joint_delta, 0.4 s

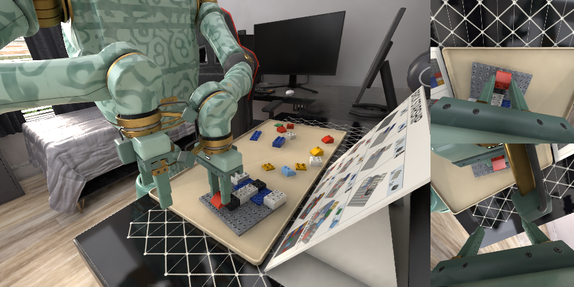R joints 55 44 -71 110 96 -109 12, 401 -199 136, -1 0 -100, 99 -10 -1, 80. L joints 53 -7 -72 61 76 -105 -1, 435 -66 63, 0 0 -100, -99 10 0, 30. Torso joints 389. Base. Camera 730 -321 372, -69 59 -42, 67 74 -7

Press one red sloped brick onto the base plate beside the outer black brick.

L495497497482488521482490 B500500500
